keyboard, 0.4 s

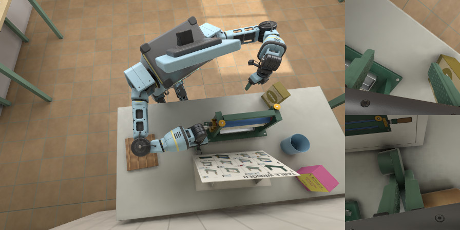R 132 1071 210, 4 98 -21, -98 0 -20, 9. L 466 888 548, 0 100 0, 88 0 47, 80. Base. Camera 1962, -2 93 38, 100 2 0

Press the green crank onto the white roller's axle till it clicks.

R> r21 w5 x9
